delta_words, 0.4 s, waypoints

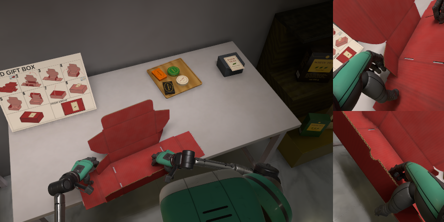R -1 1159 579, -2 100 0, -78 -1 63, 90, tips 16 -4 125, 21 101 125, 3 101 123, -12 98 122, -28 98 106. L -298 1137 548, 17 97 19, -25 23 -94, 55, tips 15 -12 124, 21 -82 125, 4 -82 125, -12 -83 122, -27 -84 109. Base. Camera 1174, 1 78 62, 100 -1 0

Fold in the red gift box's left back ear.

R right 1 down 15 near 2 tipnear 2 ccw 1 tipright 2 open 3t500499500i500502499m501498502r500500500l500500501 L right 61 up 12 near 10 tipaway 8 cw 9 tipleft 2 close 1t500501500i500500500m500500500l499500500 B500500500
